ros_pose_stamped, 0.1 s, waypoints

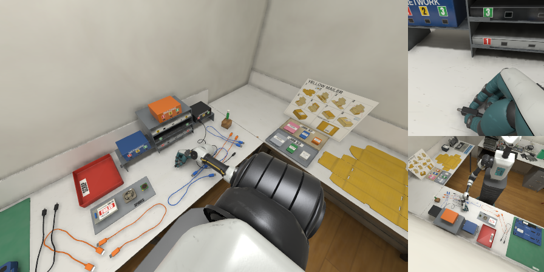R 441 -287 13, 15 62 -77, 97 -24 0, 1, tips 16 34 124, 16 56 125, 7 44 71, -10 40 63, -21 39 57. Base. Head -50 48. Camera 41 -65 748, 43 -51 -75, -77 -64 0
pose: {position: {x: 0.4409, y: -0.2869, z: 0.0134}, orientation: {x: -0.741, y: -0.582, z: -0.263, w: 0.209}}
gripper: {position: 0.0007}
thumb: {thumb_x: 0.0163, thumb_y: 0.0343, thumb_z: 0.1241}
index: {index_x: 0.0160, index_y: 0.0560, index_z: 0.1252}
middle: {middle_x: 0.0066, middle_y: 0.0439, middle_z: 0.0711}
ring: {ring_x: -0.0100, ring_y: 0.0401, ring_z: 0.0632}
little: {little_x: -0.0209, little_y: 0.0388, little_z: 0.0570}
base: {forward: 0.0000, left: 0.0000, turn_left: 0.000}
head: {pan: -0.871, tilt: 0.838}

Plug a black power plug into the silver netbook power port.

pose: {position: {x: 0.4416, y: -0.2873, z: 0.0180}, orientation: {x: -0.739, y: -0.584, z: -0.263, w: 0.207}}
gripper: {position: 0.0000}
thumb: {thumb_x: 0.0161, thumb_y: 0.0479, thumb_z: 0.1196}
index: {index_x: 0.0180, index_y: 0.0431, index_z: 0.1202}
middle: {middle_x: 0.0066, middle_y: 0.0439, middle_z: 0.0690}
ring: {ring_x: -0.0099, ring_y: 0.0401, ring_z: 0.0597}
little: {little_x: -0.0202, little_y: 0.0398, little_z: 0.0545}
base: {forward: -0.0001, left: -0.0005, turn_left: 0.000}
head: {pan: -0.868, tilt: 0.839}
